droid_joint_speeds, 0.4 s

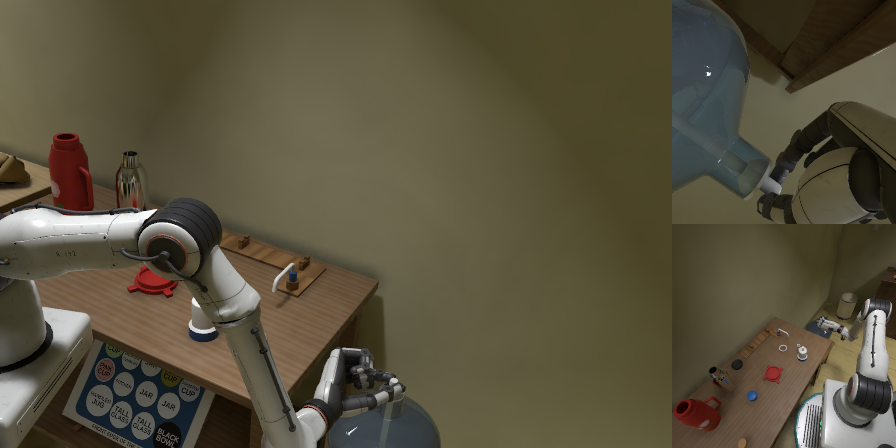R joints 95 67 91 -39 -97 -42, 240 -706 25, 42 -91 2, 90 42 -4, 0, tips 30 50 178, 31 83 175, 8 57 91, -14 54 84, -30 54 77. Torso joints 524. Base. Camera -750 -604 877, 89 4 -46, 10 -99 10

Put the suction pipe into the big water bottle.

[0.00, 0.00, 0.00, 0.00, 0.00, 0.00, 0.94, 0.016, -0.052, 0.008, -0.001, 0.035, 0.008, 0.000, 0.000, 0.000, 0.000, 0.000, 0.000, 0.000, 0.000, 0.000, 0.000, 0.000, 0.000, 0.000]
